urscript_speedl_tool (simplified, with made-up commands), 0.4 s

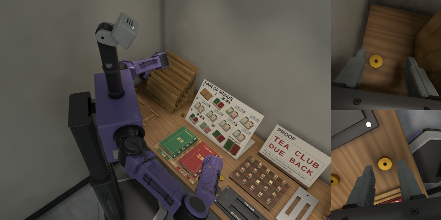R 211 1131 560, 0 100 0, -89 0 -45, 38. L -104 1129 1458, 53 70 47, 66 0 -75, 62. Base. Camera 1177, 0 72 70, 100 0 0

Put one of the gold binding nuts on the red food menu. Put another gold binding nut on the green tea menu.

right: speedl(in_tool([-0.001, -0.003, 0.020, 0.00, 0.00, 0.00]), a=5)
right: rq_move(152)
left: speedl(in_tool([0.000, 0.000, 0.025, 0.00, 0.00, 0.00]), a=5)
left: rq_move(86)
set_base([0.000, 0.000, 0.000])
